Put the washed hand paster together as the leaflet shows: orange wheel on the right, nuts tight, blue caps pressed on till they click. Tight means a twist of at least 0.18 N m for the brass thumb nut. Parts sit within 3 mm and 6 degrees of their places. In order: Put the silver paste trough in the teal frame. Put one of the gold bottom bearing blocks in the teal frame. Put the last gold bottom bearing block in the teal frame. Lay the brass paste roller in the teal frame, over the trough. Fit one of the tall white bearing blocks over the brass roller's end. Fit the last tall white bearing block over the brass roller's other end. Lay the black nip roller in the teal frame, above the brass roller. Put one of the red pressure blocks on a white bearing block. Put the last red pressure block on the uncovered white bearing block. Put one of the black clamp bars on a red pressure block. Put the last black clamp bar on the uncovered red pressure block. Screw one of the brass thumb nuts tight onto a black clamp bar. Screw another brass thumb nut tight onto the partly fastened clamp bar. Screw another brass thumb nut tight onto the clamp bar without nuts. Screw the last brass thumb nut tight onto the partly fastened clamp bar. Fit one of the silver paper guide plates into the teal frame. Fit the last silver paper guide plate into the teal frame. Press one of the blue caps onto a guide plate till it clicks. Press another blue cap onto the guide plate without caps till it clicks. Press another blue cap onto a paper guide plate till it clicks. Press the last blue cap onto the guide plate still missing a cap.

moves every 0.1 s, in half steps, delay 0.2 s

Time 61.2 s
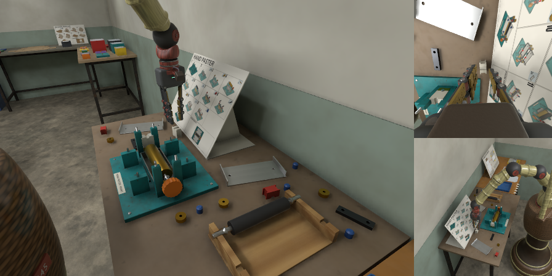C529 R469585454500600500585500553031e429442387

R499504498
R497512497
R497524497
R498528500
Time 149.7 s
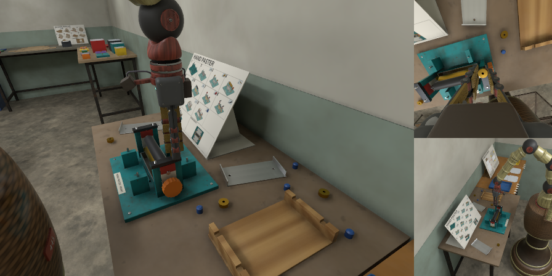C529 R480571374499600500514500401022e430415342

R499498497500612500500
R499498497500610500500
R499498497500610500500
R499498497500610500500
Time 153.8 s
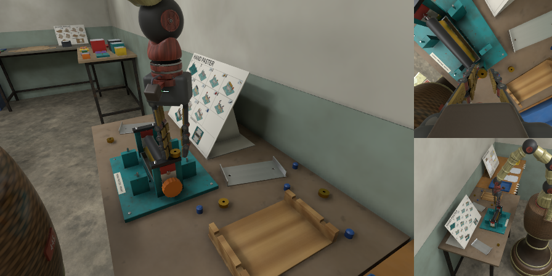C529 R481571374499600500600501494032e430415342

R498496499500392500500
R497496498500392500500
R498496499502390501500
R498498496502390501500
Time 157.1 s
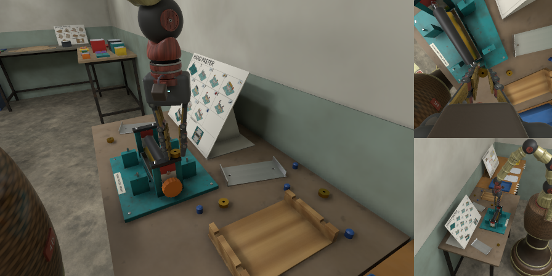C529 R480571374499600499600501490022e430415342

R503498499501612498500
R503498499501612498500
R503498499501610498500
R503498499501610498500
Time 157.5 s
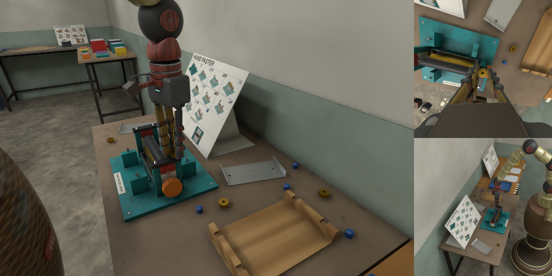C529 R480571374499600500560500420022e430415342

R501498498501612498500
R501498498498612499500
R502498497498610499500
R502498497500610500500
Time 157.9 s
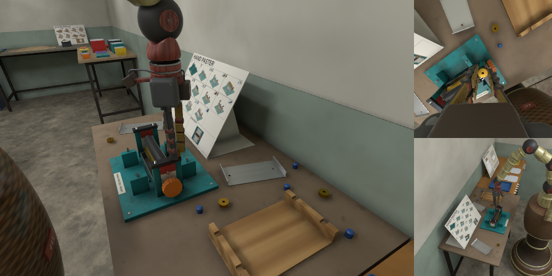C529 R480571374499600500483500401022e430415342

R502498497501612498500
R502498497498612499500
R499498497498610499500
R499498497498610499500
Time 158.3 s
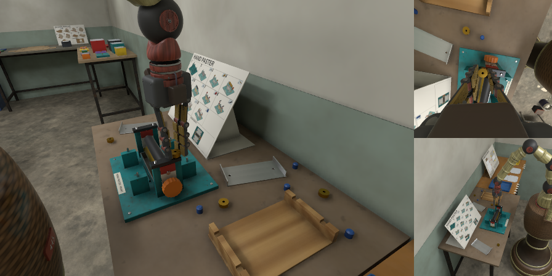C529 R480571374499600500416499446022e430415342

R499498497500610500500
R499498497500610500500
R499498497500602500510
R499498497500564500509
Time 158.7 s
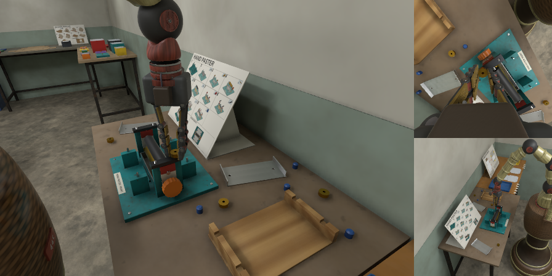C529 R480571374499600500403499525022e430415342

R499498497500524500500
hold
hold
hold
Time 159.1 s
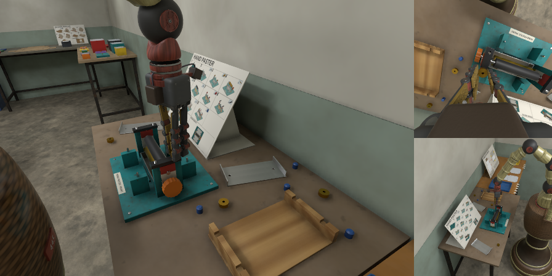C529 R480571374499600500427499568023e430415342

hold
hold
R498496496500458500500
R498496496500416500500
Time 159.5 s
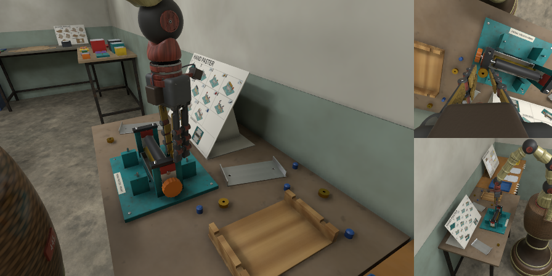C529 R480571374499600500427499568031e430415342

R499496497500400500500
R499496497500398500500
R499498497500398500500
R499498497500398500500
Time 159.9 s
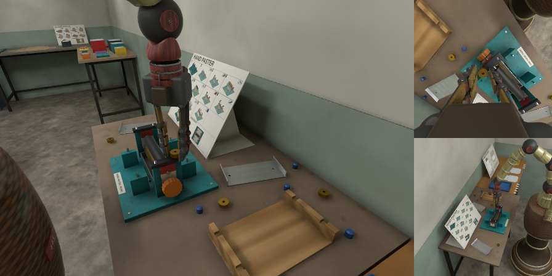C529 R480571374499600500401499515031e430415342

R499496497502398501500
R499496497502400501500
R499496497501400498500
R499498497501398498500
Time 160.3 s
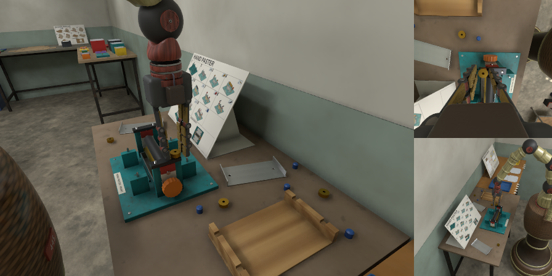C529 R480571374499600500418499443031e430415342

R499498497500398500500
R499498497500400500500
R501496498500400500500
R499496497500398500500
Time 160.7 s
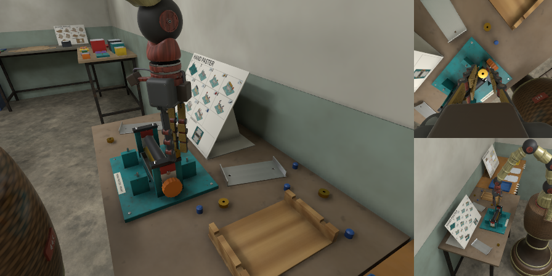C529 R480571374499600500480500402031e430415342

R499496497500398500500
R499498497500398500500
R501498498500400500500
R498496499500400500500
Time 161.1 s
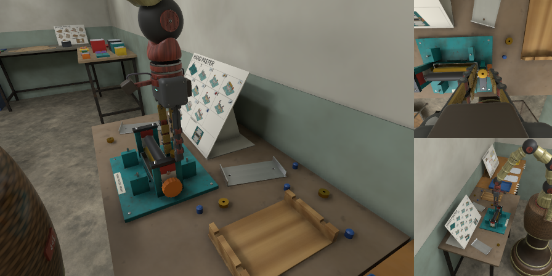C529 R481571374499600500553500415031e430415342

R498496499500398500500
R498496499500398500500
R498498499500400500500
R499496497500406500500
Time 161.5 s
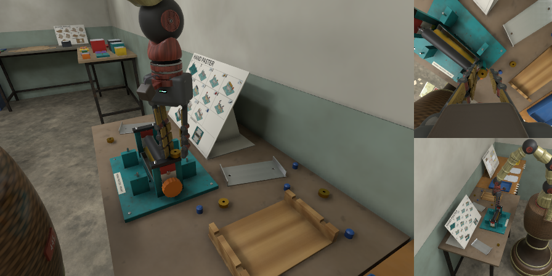C529 R481571374499600500597501476031e430415342

R499496497500440500500
hold
hold
R498498499503500499485
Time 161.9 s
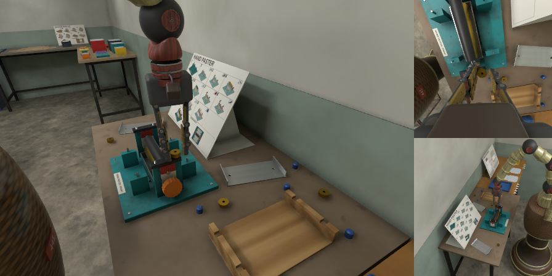C529 R481571374499600499595501530031e430415342

hold
R498496496500500500500
hold
hold
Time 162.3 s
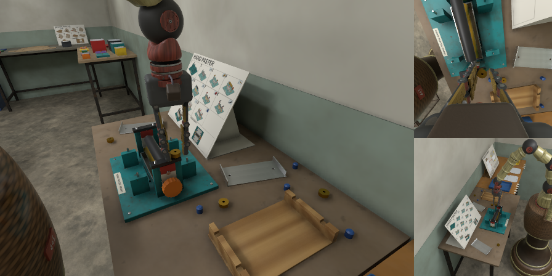C529 R481571375499600500595501530031e430415342

hold
R501498498
hold
R501498498500508500500
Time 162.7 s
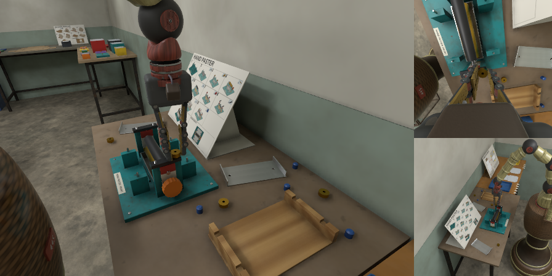C529 R480571374499600500595501530023e430415342

R501498498500546500500
R501498498500588500500
R501498498500608500500
R501498498500612500500
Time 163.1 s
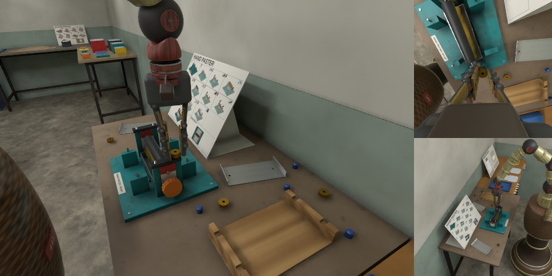C529 R480571374499600500600501507023e430415342

R501498498500612500500
R501498498501612498500
R499498497501614498500
R499498497501614498500
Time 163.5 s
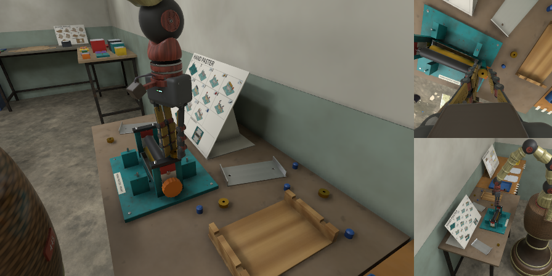C529 R480571374499600500573501432023e430415342

R499498497500612500500
R499498497500608500500
R499498497500596500500
R501498498500580500500
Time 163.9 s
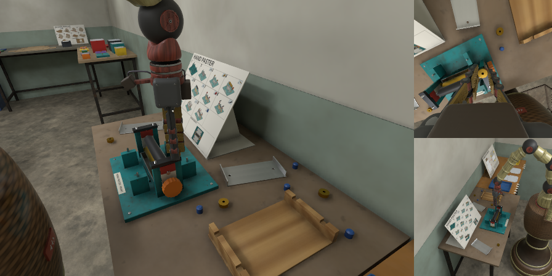C529 R480571374499600500498500400023e430415342

R501498498500574500500
R501498498498572499500
R501498498499572497500
R501496498501572498504
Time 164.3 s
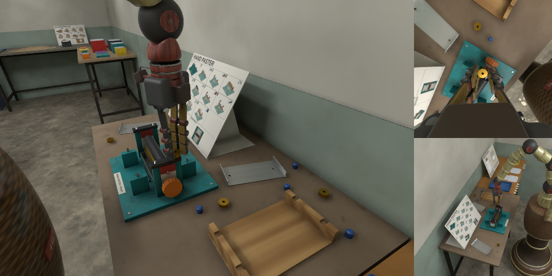C529 R480571374499600500442499419023e430415342

R502496497501574498500
R500496496500574500500
R500496496500574500500
R500496496500574500500
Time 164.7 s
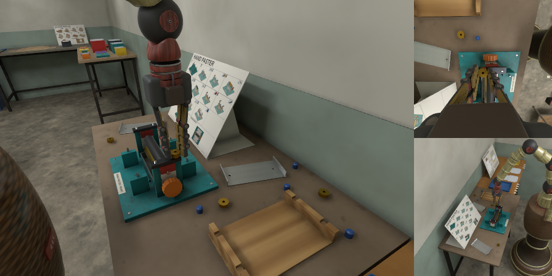C529 R480571374499600500409499459023e430415342

R499496497501574498500
R500496500499572497500
R501496498498572499500
R499496497500568500500
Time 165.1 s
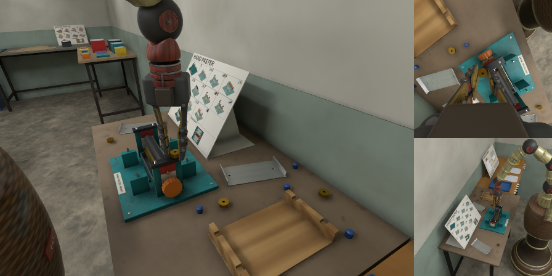C529 R480571374499600500401499512024e430415342

R499496497500542500500
R498496496500516500500
hold
hold
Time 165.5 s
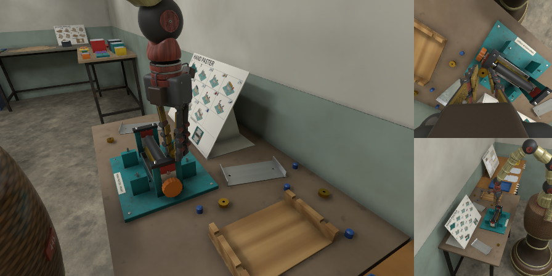C529 R480571374499600500412499547024e430415342

R498496496500502500510
R498496496500502500508
hold
hold
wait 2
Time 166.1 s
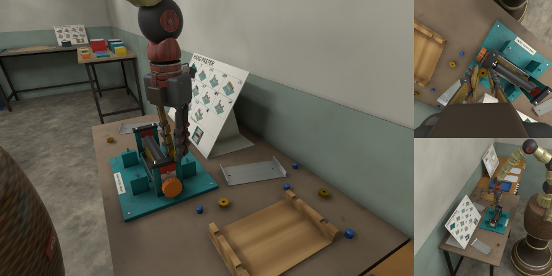C529 R480571374499600500412499548024e430415342

hold
hold
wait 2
R499486497
R499474497500498500508
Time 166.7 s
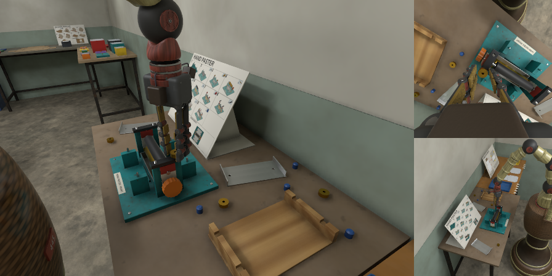C529 R480571374499600500412499548032e430415342

R507460493501482498500
R517454487501462498500
R535468477500438500500
R549494469499418502500
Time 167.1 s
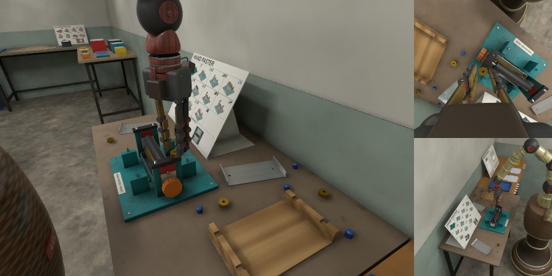C529 R481567374500600500410500543032e428412340

R554514470500410500500
R550524472500408500500
R542528474498408499500
R538530476499408497500
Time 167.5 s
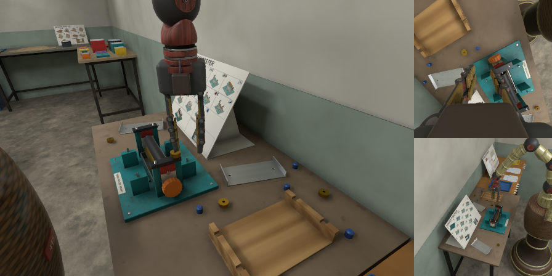C529 R490565369499600500401499489040e432413337

R537532478499408497500
R537536478501408498500
R535542482501410498500
R531546484499412497500
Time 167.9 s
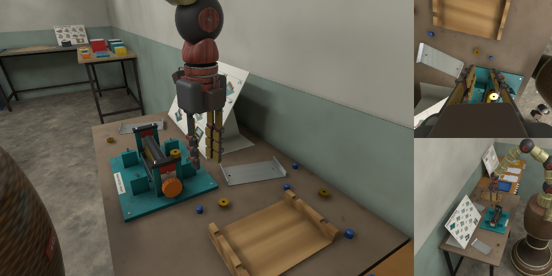C529 R499572364499600500430499428039e440419337

R525544487499420497500
R518542490499432497500
R511536493501446498500
R505528496500460500500
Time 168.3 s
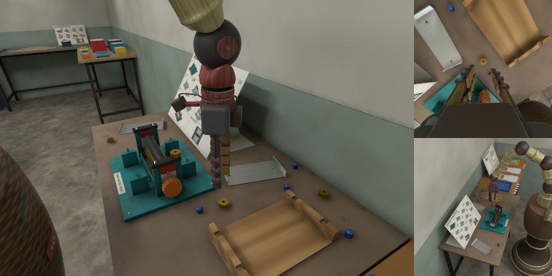C529 R506582361500600500488500401039e449426338

R502518497500476500500
R499512497501488498500
hold
hold
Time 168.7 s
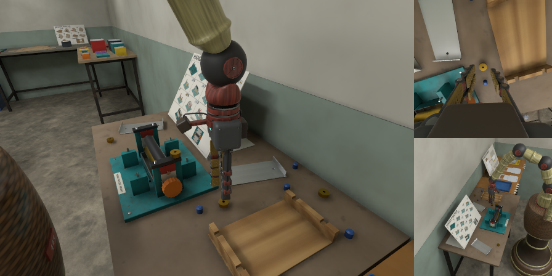C529 R508589360499600500519500402039e454432339

R499496497498500499500
hold
R500498500500500500500
hold
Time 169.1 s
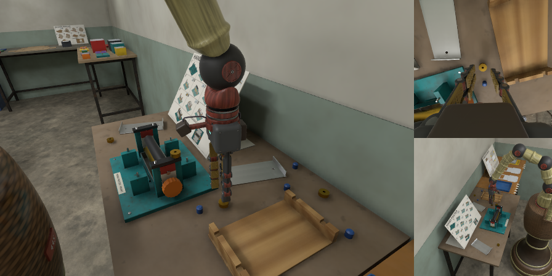C529 R508590360500600500521500402040e454432339

hold
R499504497500496500500
R498514499500494500500
R498524499500490500500
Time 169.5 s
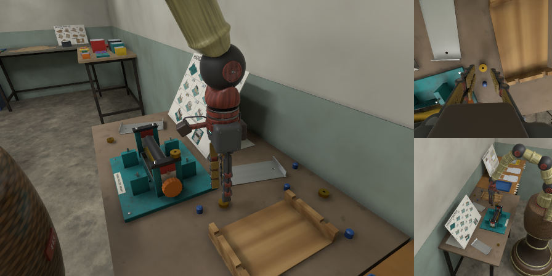C529 R508590360500600500521500402039e454432339

R500528500500488500500
R501528498
R499522497
R498514496
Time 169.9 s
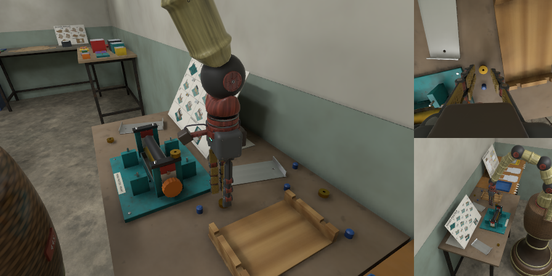C529 R509596360500600500528500404039e457436341

R498506499
hold
hold
R499496497501500498475
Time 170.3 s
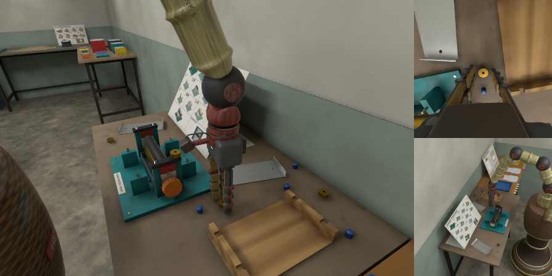C529 R509600360500600500529500404039e458439341

hold
hold
hold
hold
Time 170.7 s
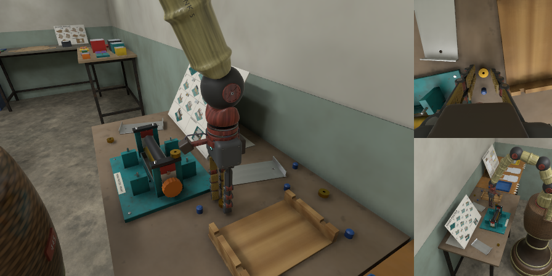C529 R509600360500600500529500404039e458439341

hold
hold
hold
hold
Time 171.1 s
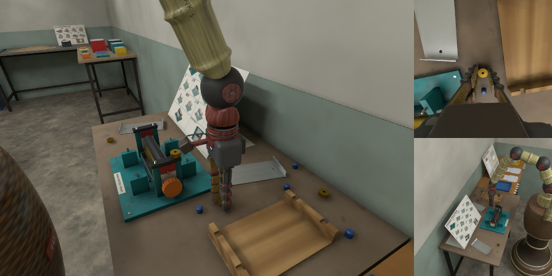C529 R509600360500600500528500404023e458439341

hold
hold
hold
R499486497502498501500
R499474497500492500500
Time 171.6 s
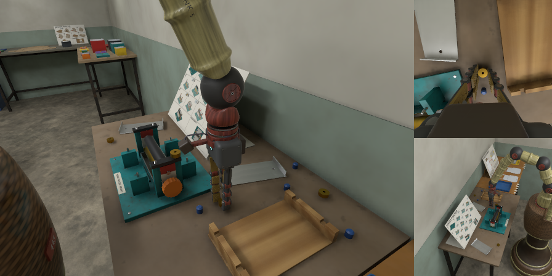C529 R509600360500600500528500404023e458439341

R497458498500468500500
R491446499500442500500
R488438500500424500500
R482436498499414502500
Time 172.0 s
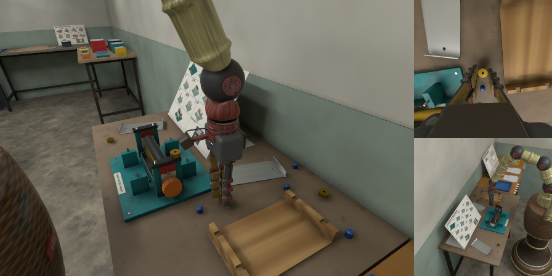C529 R508595360500600500539500408023e456435340

R477440500499408502500
R472444499499406502500
R468450502498408499500
R465452504500408500500
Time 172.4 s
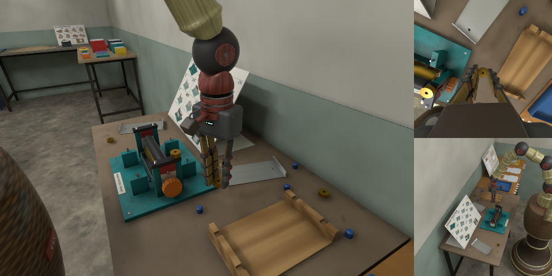C529 R505582360500600500585500448023e448426338

R459458505499408502500
R459460505499408502500
R456466506500406500500
R454470507500406500500
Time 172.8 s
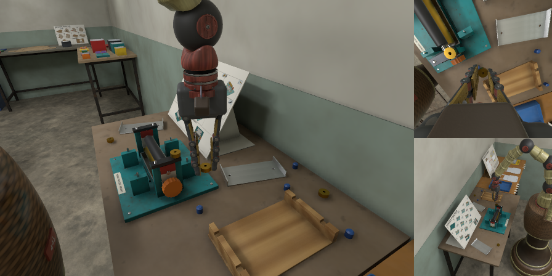C529 R497572362500600500599500515023e439418336

R448474508499408502500
R447476510499408502500
R444482510500408500500
R442488511502410501500
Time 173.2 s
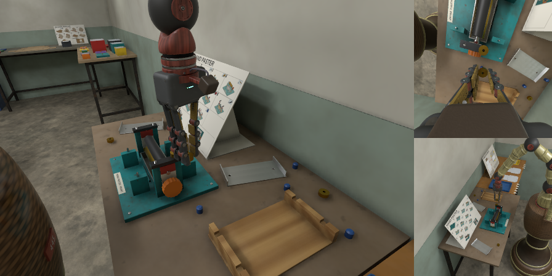C529 R487566364500600500566500575023e430412335

R444494510501418503500
R452500510499430502500
R461506509500444500500
R469512504502456501500
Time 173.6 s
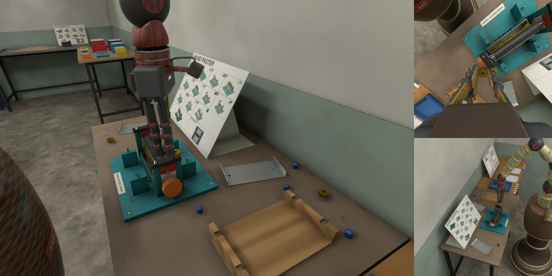C529 R475564367500600500506500600023e422409335

R481512500502472501500
R492508498500484500500
R497502498
hold
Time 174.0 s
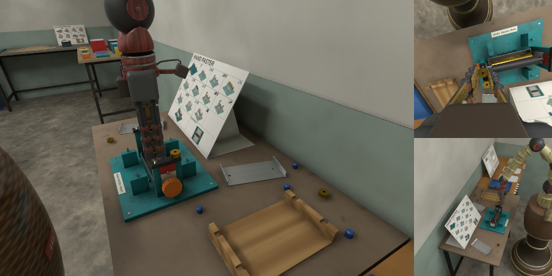C529 R469566369500600500472500596023e421409336

hold
hold
hold
hold
hold
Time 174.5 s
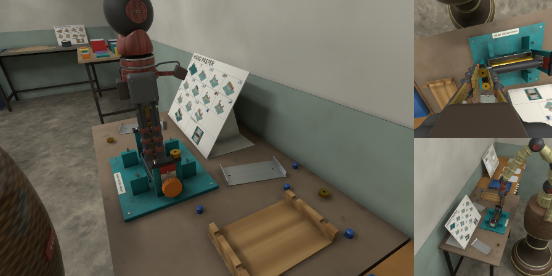C529 R469567369500600500469500595023e421409337

R499502497501500503500
R499506497
R499508497
R499506497
R497504498
R498502499500506500500
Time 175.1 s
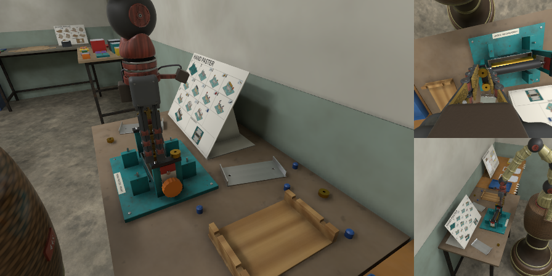C529 R469569369499600500469500595023e422410338

R499500497500544500500
R499500497500586500500
R499500497500606500500
R501498498500610500500
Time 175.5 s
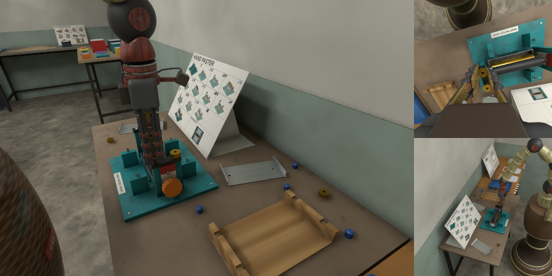C529 R469570369499600500483500598023e423411338

R501498498499610502500
R501498498499610502500
R501498498498610499500
R501498498498610499500
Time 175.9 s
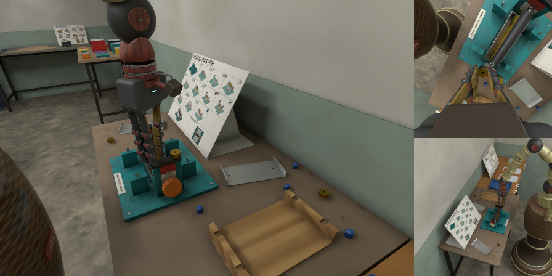C529 R469570368499600500559501581023e423411338

R501498498500610500500
R501498498500610500500
R501498498500610500500
R501498498500610500500
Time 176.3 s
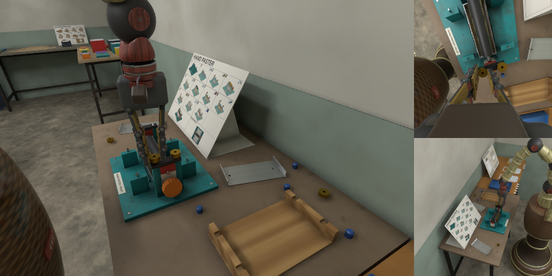C529 R469570368499600500599501511022e423411338

R501498498500610500500
R502498497500608500500
R502498497500608500500
R502498497500610500500
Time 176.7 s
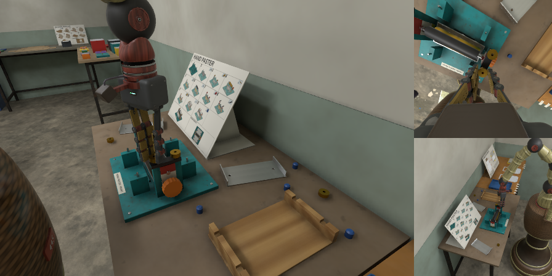C529 R469570368499600500576501435022e423411338

R502498497500610500500
R502498497500610500500
R502498497500610500500
R502498497498610499500
